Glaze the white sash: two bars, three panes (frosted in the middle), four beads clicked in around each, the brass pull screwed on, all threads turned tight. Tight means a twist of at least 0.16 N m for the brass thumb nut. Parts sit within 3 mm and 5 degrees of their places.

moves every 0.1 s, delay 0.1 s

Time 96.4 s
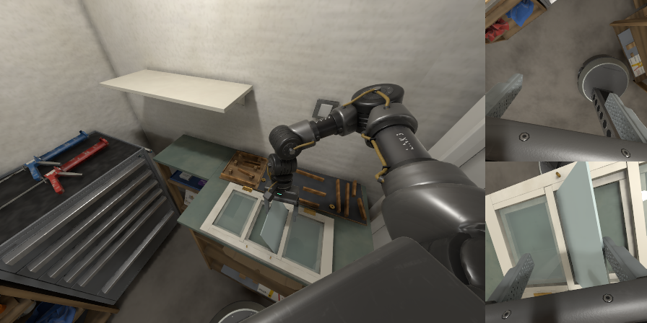C543 R535641325507595469412520543090e584547346 L350583263500600500594500533110e357501202 E479543

R484518507503500505500
R486520507503500506500e497511502
R488521506503500507500
R490521505503500507500
R491521504503501507500
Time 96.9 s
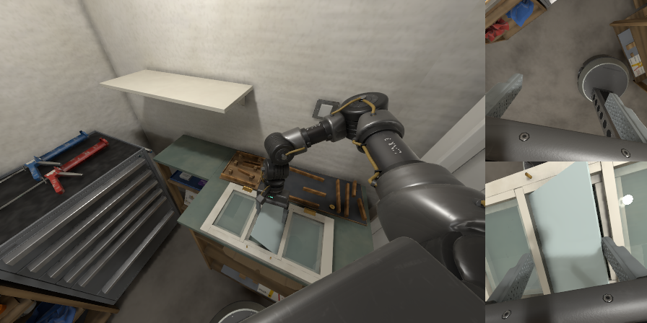C543 R527651328499596473410511543090e581553347 L350584263500600500594500533110e357501202 E479543

R493519503503500506500
R495518502503500505500
R496516501502500504500
R497513501
R498510501
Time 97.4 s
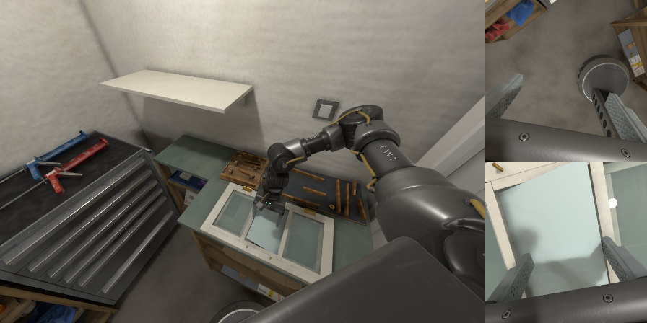C543 R523661330489597477410500544090e583562346 L350584262500600500594500533110e357501202 E479543

R499506501
R499503500
R499500500
R499500500500500501500
R498500501
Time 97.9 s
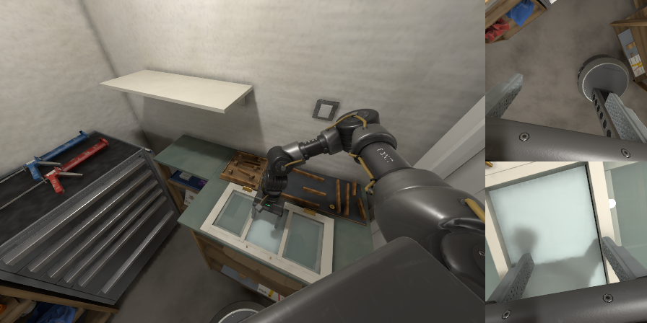C543 R523663330489597477410500544090e583563346 L350584262500600500594500533110e357501202 E479543

R498500501
R497499501
hold
hold
hold
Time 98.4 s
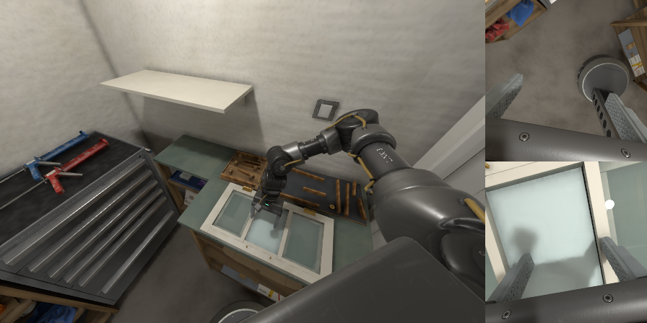C543 R522663331488597477410499544090e582563346 L350584262500600500594500533110e357501202 E479543

hold
hold
R501500500
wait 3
R507498508501494499460
R515495518501488497460
R524492531502481496460
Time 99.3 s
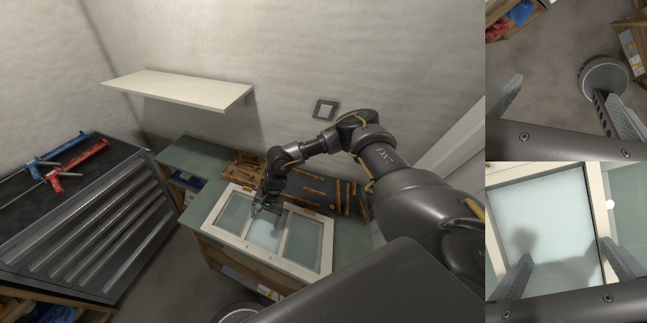C543 R523663331489597477409499541090e582563346 L350584262500600500594500533110e357501202 E479543

R530490539503476495460e495478502
R534489543504473495460e496477503
R534488545505472495469
R535488545505472495500e502489500
R534489546505472495500
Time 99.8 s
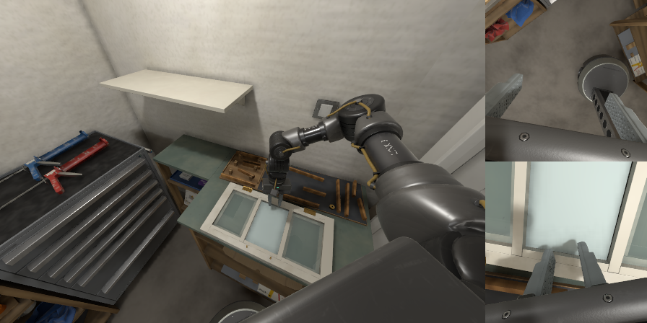C543 R538658350505598481400505503024e581553347 L350584262500600500594500533110e357501202 E479543

R534489547506471496500
R533488547507471497500
R533488546507472498500e513493496
R532488546507472498500e514498496
R533488546507472498500e518502495
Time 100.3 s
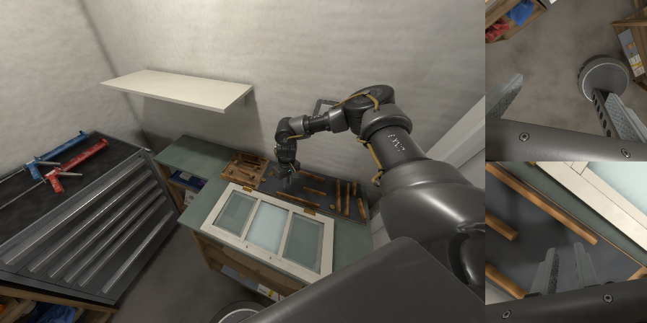C543 R557651374517599498413514453022e586548345 L351583262500600500594500533110e357501202 E479543

R532488547507472499500e520503494
R531490546506473500500e521503493
R528489543506474501500e520504493
R523490536506478501500e519505493
R517493525505484500500
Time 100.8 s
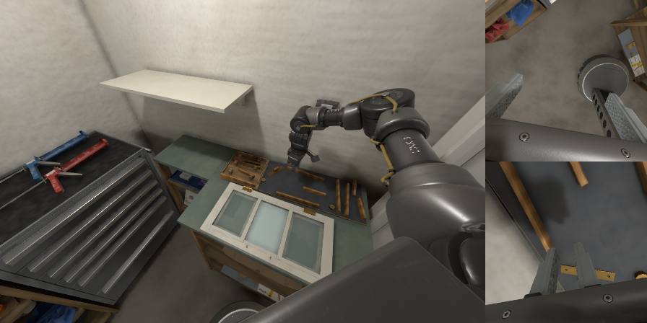C543 R571646395515598514439521423022e593549343 L350584262500600500594500533110e357501202 E479543

R509496513503492500500
hold
hold
hold
hold
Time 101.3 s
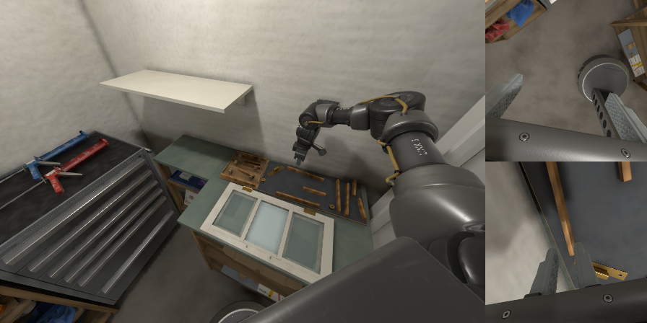C543 R576644401512597521451524416022e597550341 L350584262500600500594500533110e357501202 E479543

R509511498498500501500
R519524496497500502500
R530538494496500502500
R532542495496500502500
R524539498497500502500
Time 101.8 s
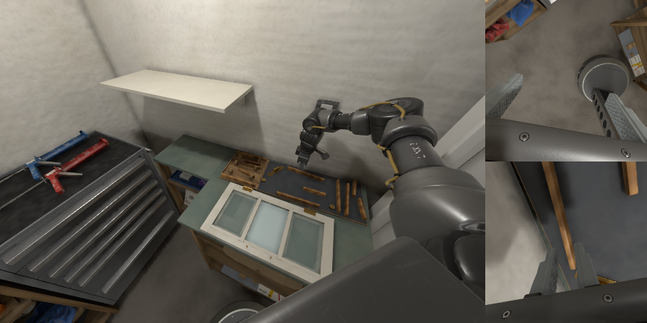C543 R582652400510598517451520415022e599554340 L351584263500600500594500533110e357501202 E479543

R512530501
R502516502
R500506501
hold
hold
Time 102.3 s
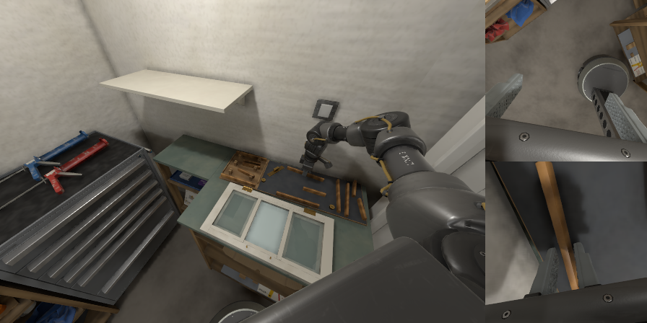C543 R588665399508599515450517415022e598563340 L350584262500600500594500533110e357501202 E479543

hold
R501500500500500500478
hold
hold
hold
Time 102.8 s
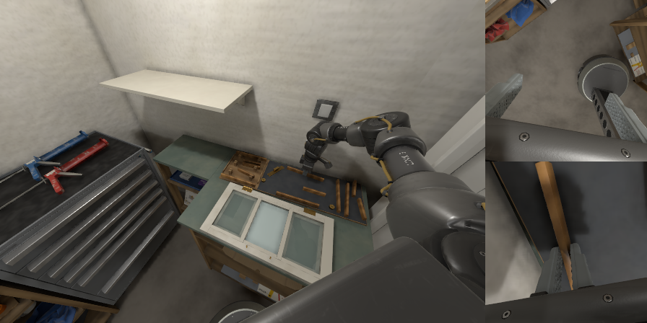C543 R588665400508599515450517415012e598562340 L350584262500600500594500533110e357501202 E479543

R499493499
R498479497
R487473493499505500500
R469478487498514501500
R452489482498521501500
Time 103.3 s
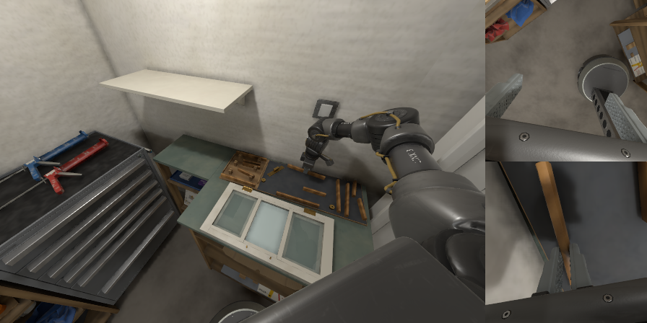C543 R586659398509599514448517416011e600558339 L350583262500600500594500533110e357501202 E479543

R444495480498525502500
R443499480497525502500
R442500479497526503500
R443500479498526502500e465503511
R444500479499526502500
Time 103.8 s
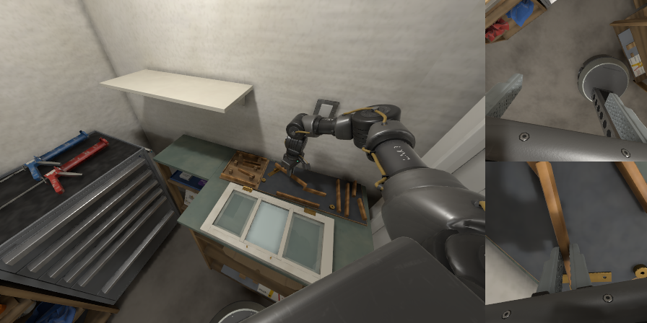C543 R558656388510599506417511446011e586559345 L350584262500600500594500533110e357501202 E479543

R442499479499526503500
R442500479499526503500
R442499480499526503500e462499506
R443500480499526503500e458493506
R443499480499526503500e460496503
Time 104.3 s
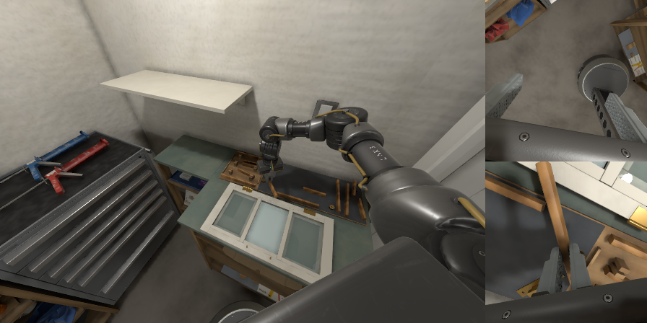C543 R531656380507600501402507483011e572562349 L351584262500600500594500533110e357501202 E479543

R442498480500526504500e462503502
R443499480500526504500e462501500
R444499481501525503500e460501498
R451499483501522502500e463505497
R461500486500518502500e473507496
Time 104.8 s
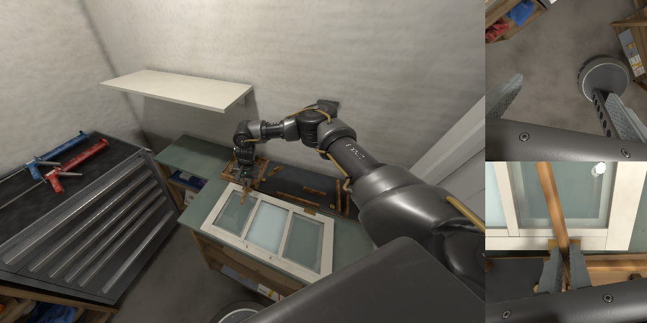C543 R503655371502600500404502527011e552560350 L350584263500600500594500533110e357501202 E479543

R476500492500512502500e485503497
hold
R499500500
hold
hold
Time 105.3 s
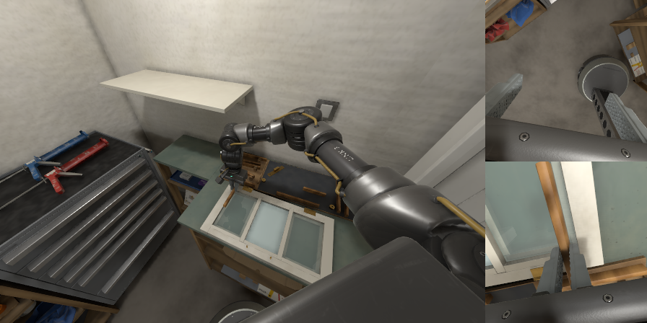C543 R492655367500600500410500543011e544562349 L350584263500600500594500533110e357501202 E479543

R495500490500500499500e493498500
R489501479500500497500e486494497
R484502468500500496500e477495496
R482502465500500495500e471495494
R484503468500500495500e474494492
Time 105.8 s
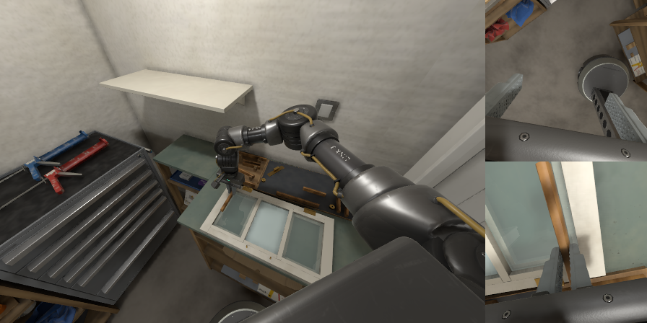C543 R488656361503600500410503544011e539561348 L350584262500600500594500533110e357501202 E479543

R488503474e477496495
R492507486500500498500
R495511496
R497510502
R498507501
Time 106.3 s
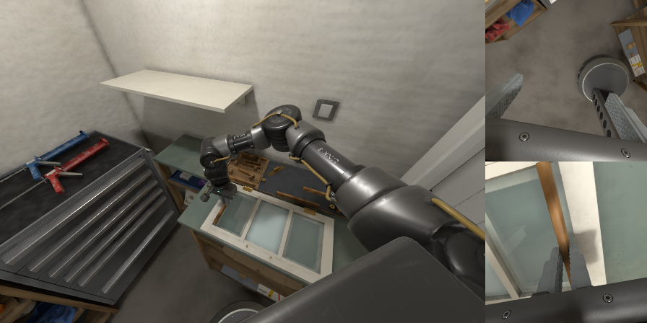C543 R482659351508600500410507544011e529561345 L350584263500600500594500533110e357501202 E479543

R498503499
R498501497
R498501498499500501500
R499503499498500501500
R500504501498500501500
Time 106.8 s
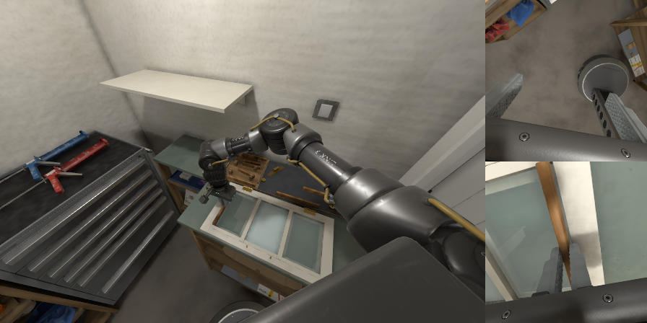C543 R481661350508600499410507543011e528562345 L350584263500600500594500533110e357501202 E479543

R499505502498500501500
R499510502
R500513501
R501511501
hold
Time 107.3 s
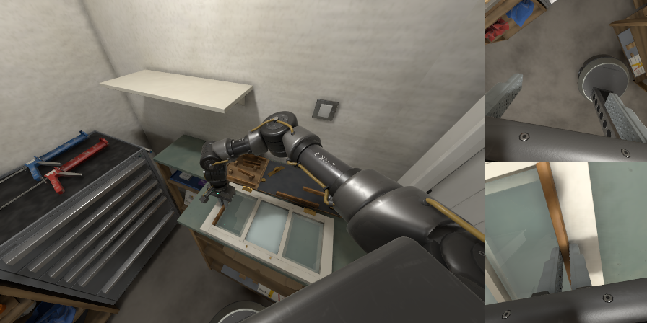C543 R480663352506600497410507543011e528565346 L350584263500600500594500533110e357501203 E479543

hold
hold
R501505500
R501500500
R501499500
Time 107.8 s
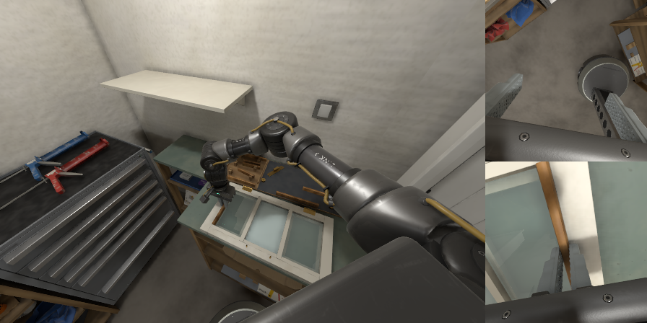C543 R480663351506600497410507543011e528564346 L350584263500600500594500533110e357501203 E479543

hold
hold
hold
R500499500
hold
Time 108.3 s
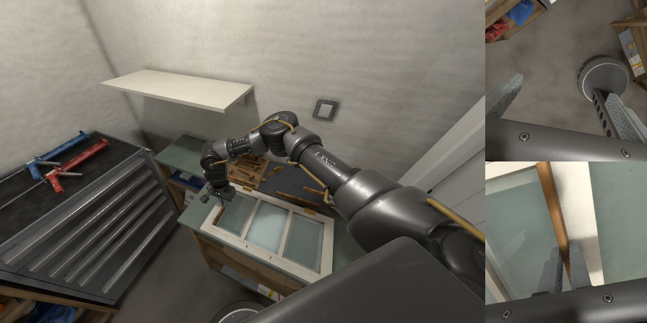C543 R480663351506600497410507543011e528564345 L350583263500600500594500533110e357501202 E479543

R500500500500500500510
hold
hold
hold
R500499500
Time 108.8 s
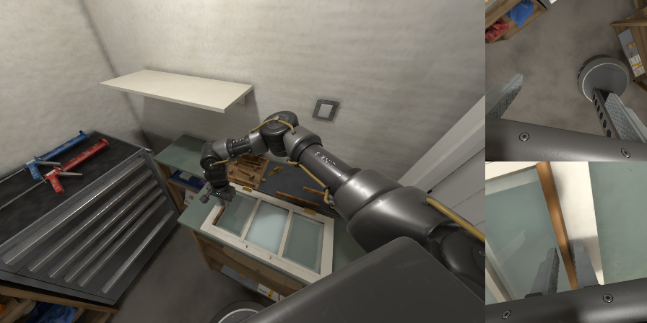C543 R480663351506600497410507543021e528564345 L350583263500600500594500533110e357501202 E479543

R500493500
R501488501
R501490500
R501495500
hold
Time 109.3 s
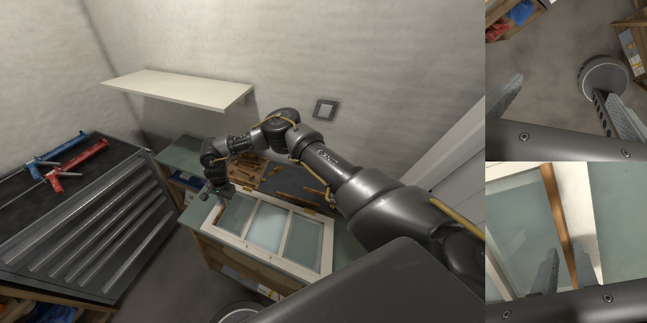C543 R481660351506600497410507543021e529562346 L350584263500600500594500533110e357501202 E479543

hold
hold
R500501500500500500479
hold
hold
hold
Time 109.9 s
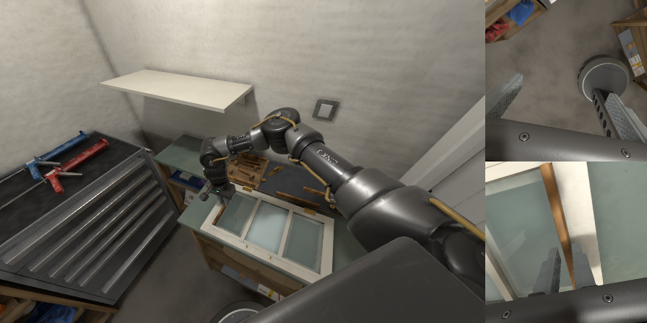C543 R480660351506600497410507543010e529562345 L350584262500600500594500533110e357501202 E479543

hold
hold
R500501500
R500504500
R501507500
R501511500
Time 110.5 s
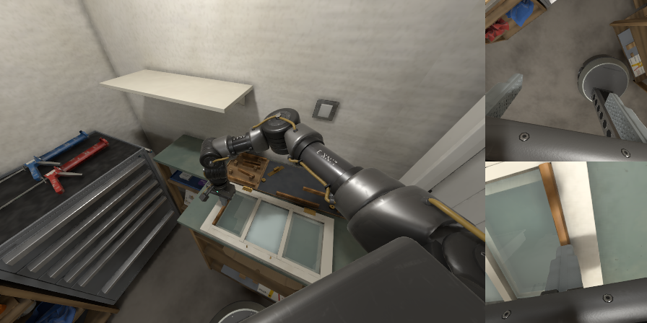C543 R480661351506600497410507543000e529562345 L350584263500600500594500533110e357501202 E479543

R501512500
R501517500
R501518500
hold
R501512500
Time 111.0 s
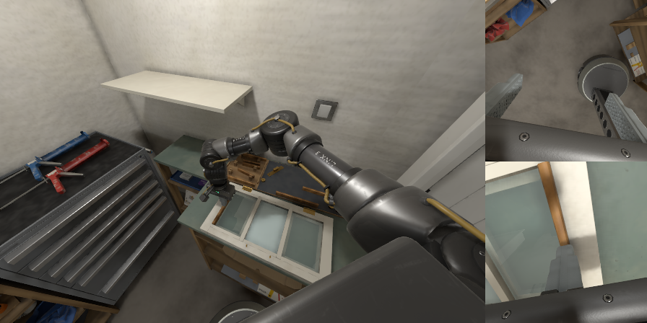C543 R480661352506600498410506544000e528564347 L350584263500600500594500533110e356501204 E479543

R501501500
R501495500
R501494500
hold
R501498498
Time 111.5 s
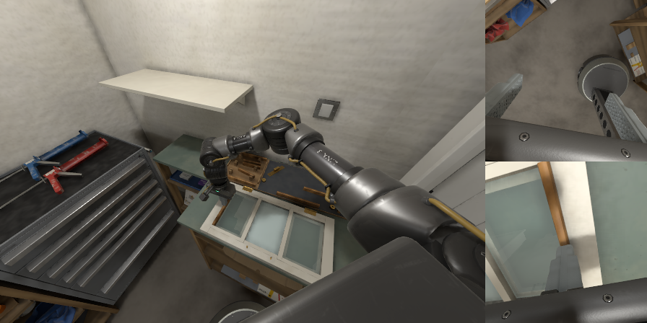C543 R481660350506600497410507543000e529562345 L351583262500600500594500533110e357501201 E479543

hold
R500501501500500500521
R500501501
hold
hold
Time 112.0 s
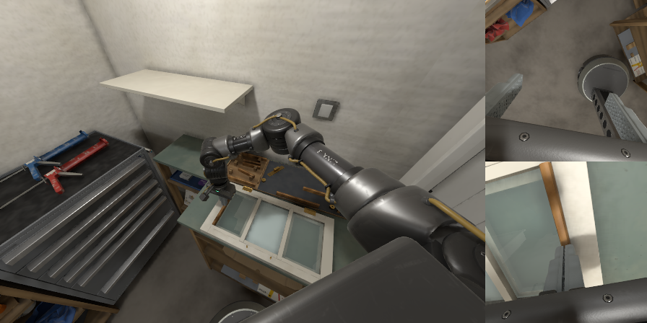C543 R481660351506600497410507543008e530562345 L351584262500600500594500533110e357501202 E479543

hold
hold
R500501500
R500507501
R500512500
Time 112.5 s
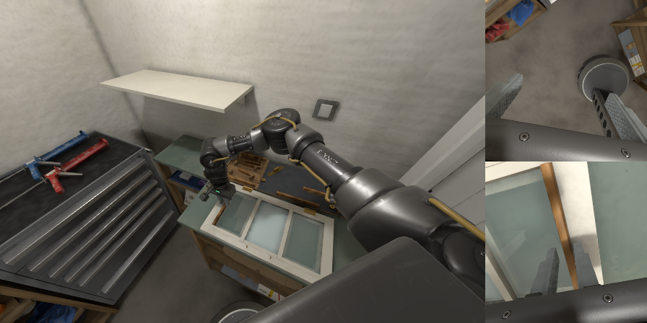C543 R481660351506600497410507543021e529562345 L350584262500600500594500533110e357501202 E479543

R500511500
hold
hold
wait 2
R500501500500500500479
hold
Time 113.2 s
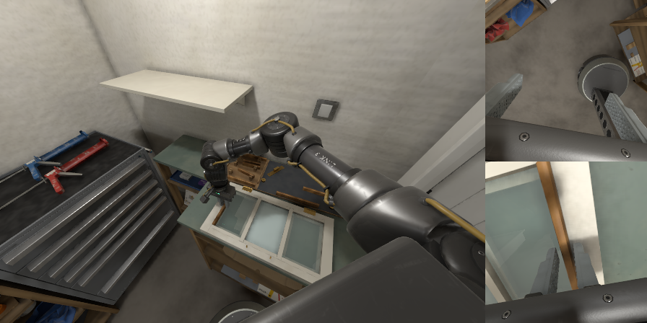C543 R480663351506600497410507543021e529565345 L350584263500600500594500533110e357501202 E479543

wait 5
R500502500
hold
hold
R500501500
R500499500
hold
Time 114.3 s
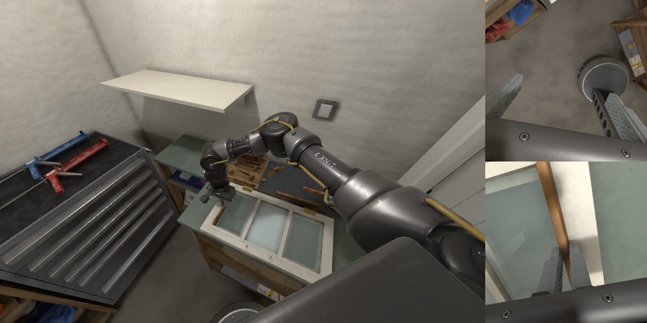C543 R480663351506600497410507543011e529565345 L350584263500600500594500533110e357501202 E479543

hold
hold
R500499500500500500511
hold
hold
hold
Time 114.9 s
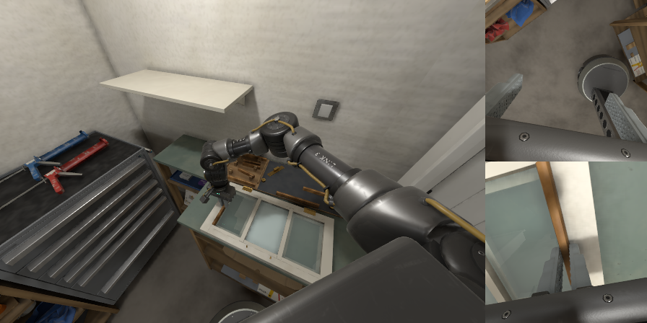C543 R480663351506600497410507543013e529565345 L350583262500600500594500533110e357501202 E479543

R501498500500501500500
R502488502500504500500
R505478507499508501500
R512476515498520502500
R519482522498531503500e530491509
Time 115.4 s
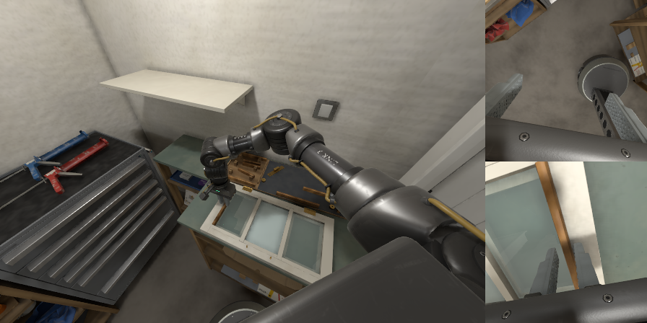C543 R481659352506600496413507548022e531562346 L351584262500600500594500533110e357501202 E479543

R525487527498538504500
R526488529498540505500
R526488529499540505500
R525488530500540505500
R525488530500539505500
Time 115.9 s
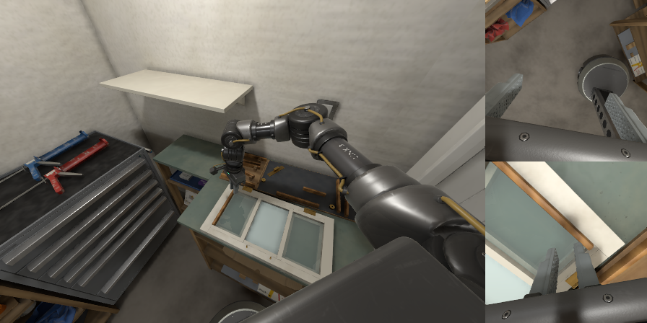C543 R494650365494600494462504592022e553560350 L350584262500600500594500533110e357501202 E479543

R525488530501540505500
R526488530502539505500
R525489529502538504500
R520491524502530503500e522497498
R514493517502522502500
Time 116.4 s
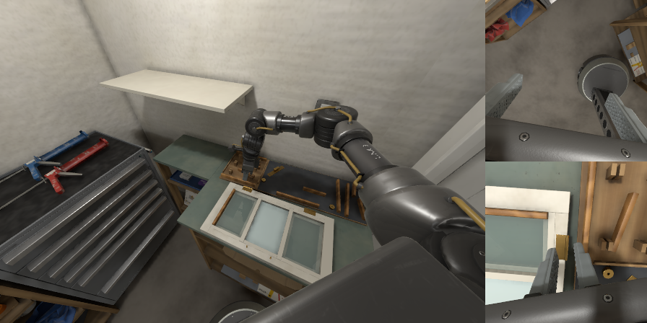C543 R505645379485599502521501598022e567561349 L350584262500600500594500533110e357501202 E479543

R507496509501512501500
hold
hold
hold
hold
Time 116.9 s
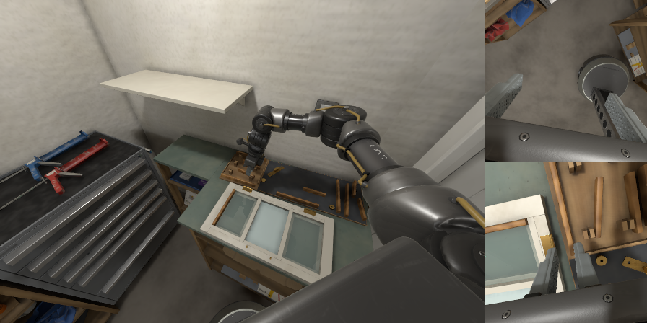C543 R509644383484598507541500591022e571561349 L351584262500600500594500533110e357501202 E479543

R490511504
R479523510
R467537516500501500500
R464543519
R473541514
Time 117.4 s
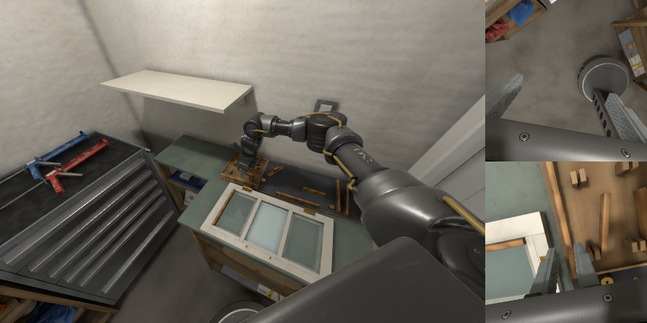C543 R500654388484598507542500591022e561565349 L350584263500600500594500533110e357501202 E479543

R487532507
R498519502
hold
hold
hold
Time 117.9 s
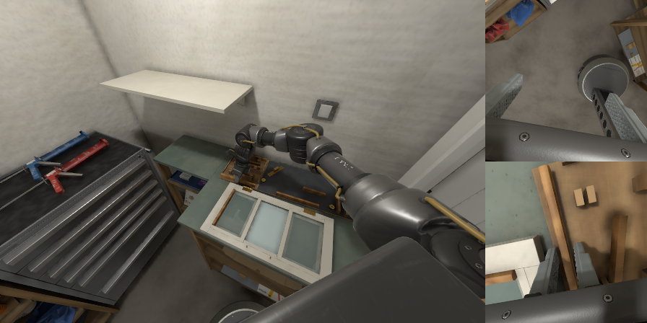C543 R495665391484598507542500591022e548574348 L350584263500600500594500533110e356501202 E479543

hold
hold
R500499500500500500478
hold
hold
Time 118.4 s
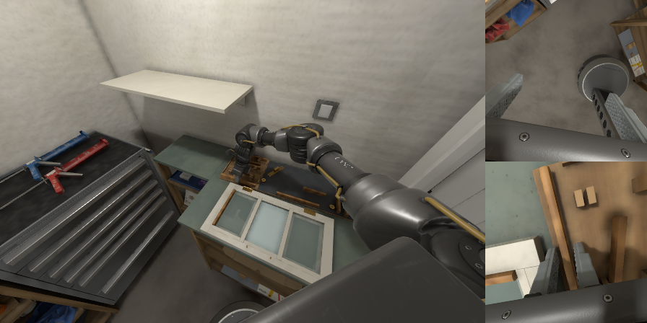C543 R495665391484598507542500591021e549574348 L350584262500600500594500533110e357501202 E479543

hold
hold
hold
R501498499
R501488498500499500500
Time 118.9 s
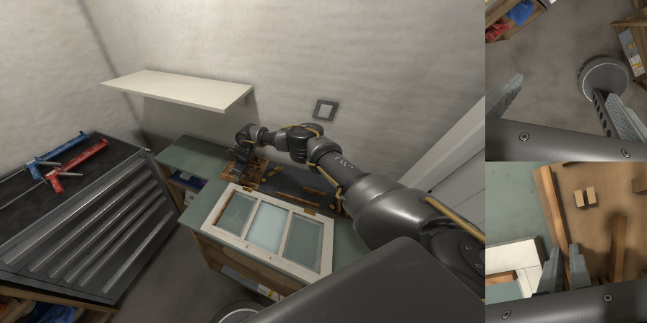C543 R495665391484598507542500591011e549574348 L350584262500600500594500533110e357501202 E479543

R503477496500495500500
R507475487500483500500
R512482477500470500500e527481504
R516491471500462500500e526484504
R517496469499459500500e522487502
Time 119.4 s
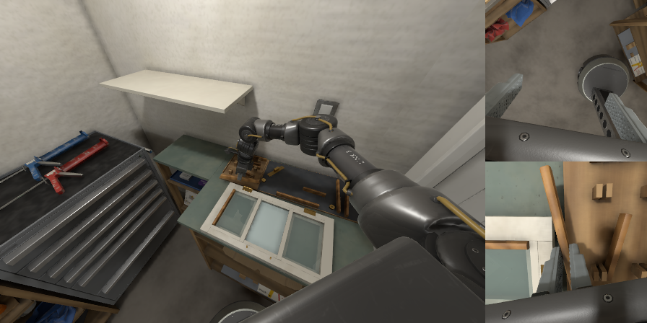C543 R498656385482598503515499599011e556567349 L351584262500600500594500533110e357501202 E479543

R518499468499458500500e520490501
R517500468499458500500e518490499
R517500469500459500500e513491501
R518499469500459500500e511490501
R518500469500459500500e510491500
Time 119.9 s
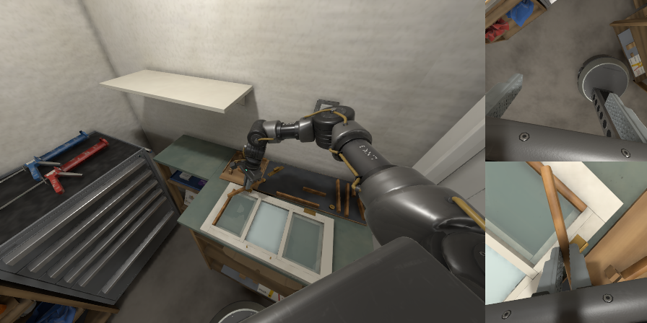C543 R506655369485598491447500585011e566562349 L350584262500600500594500533110e357501202 E479543

R518499471499461500500e507490500
R514499477499469500500
R510499484500478500500
R505501492500488500500
R502500497
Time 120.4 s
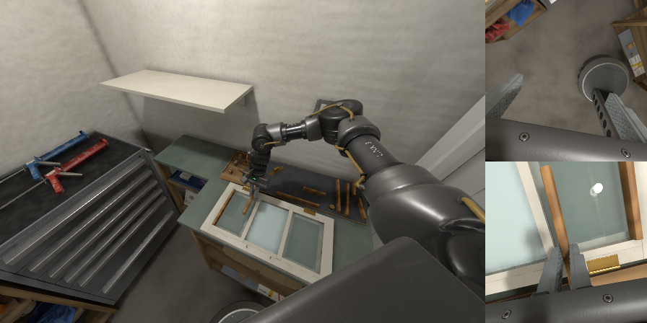C543 R513655357491598484411500545011e570558349 L350584262500600500594500533110e357501202 E479543

hold
hold
hold
R492501481
R485503462499500501500
R480504451498500501500
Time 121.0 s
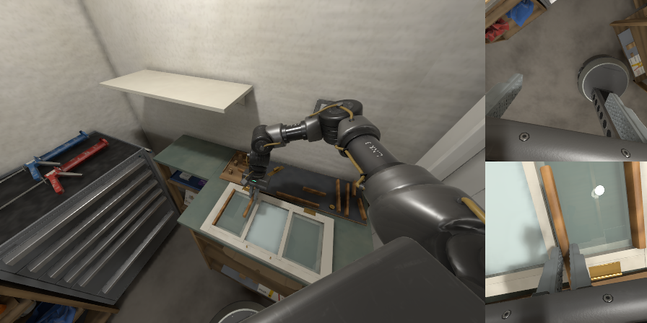C543 R511656352492598484410500544011e569558349 L350584262500600500594500533110e357501202 E479543

R482504455498500501500
R490507470
R499511486
R503510497
R504507500
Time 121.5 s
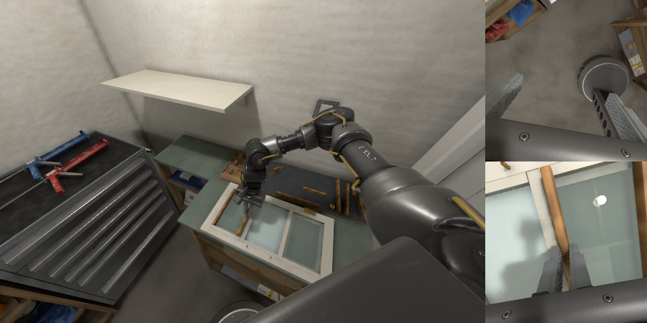C543 R506660337491598482410500544011e567564349 L351584262500600500594500533110e357501202 E479543

R503503502
R502502503
R501502502501500500500
R501503501502500499500
R502504500502500499500
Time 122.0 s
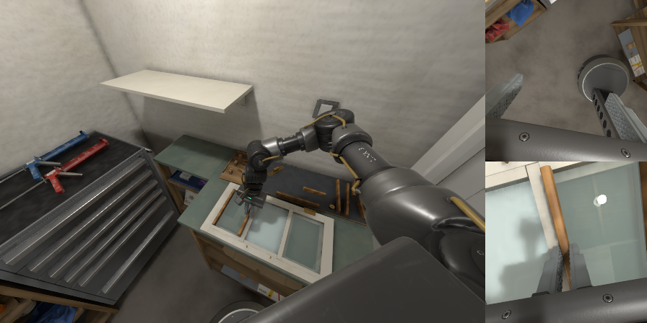C543 R507661338491598483410499544011e568564349 L351584263500600500594500533110e357501202 E479543

R502506499
R502510499
R501513500e496505500
R501512500501500500500e496503500
Re499507499
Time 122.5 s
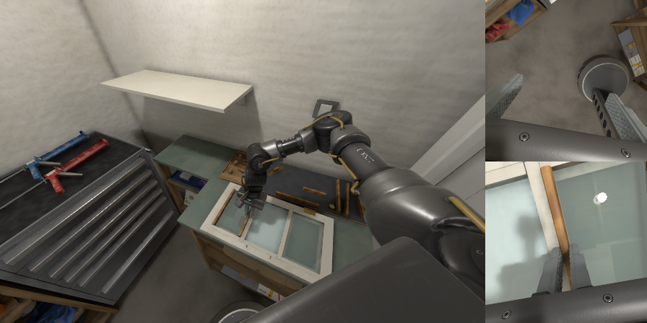C543 R507663338491598484410499544011e566565350 L350583263500600500594500533110e357501203 E479543

hold
hold
hold
R501505500
R501500500
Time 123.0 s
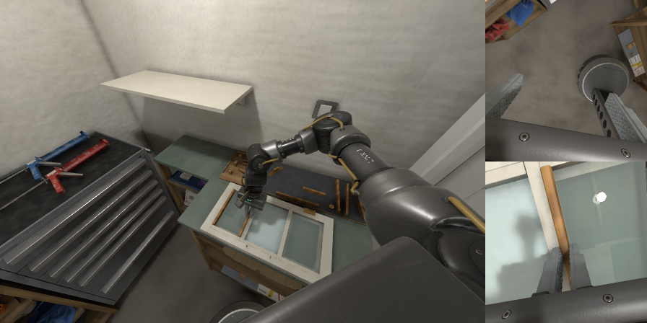C543 R507663338491598484410499544011e567566350 L350584263500600500594500533110e357501203 E479543

R500499500
hold
R500498500
hold
hold
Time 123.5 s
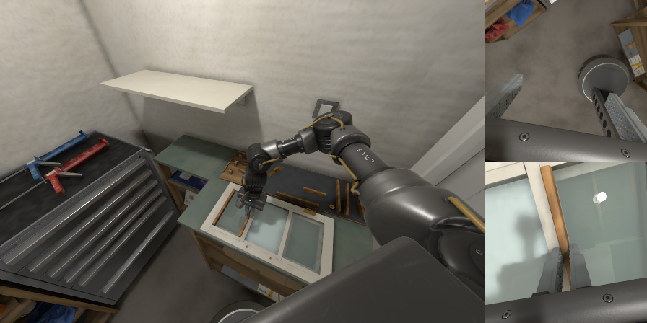C543 R507663338491598484410499544011e567566349 L350584262500600500594500533110e357501202 E479543

R500498500500500500511
hold
hold
hold
R502495501500499499500
R505484502500496499500
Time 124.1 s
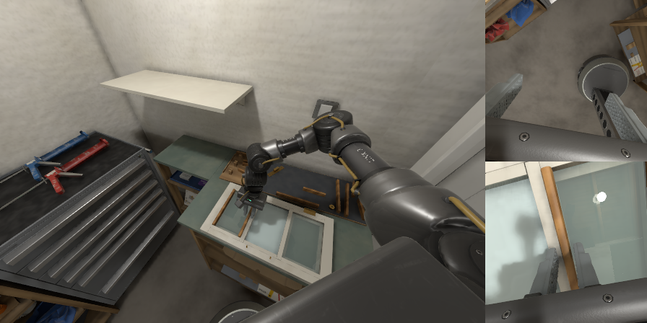C543 R507663338491598484410499544022e567565349 L350584263500600500594500533110e357501202 E479543

R512478506501488500500
R524480512503477500500
R533486517503469499500e514478500
R537489520504466499500e516479497
R537490521504465499500e519480498
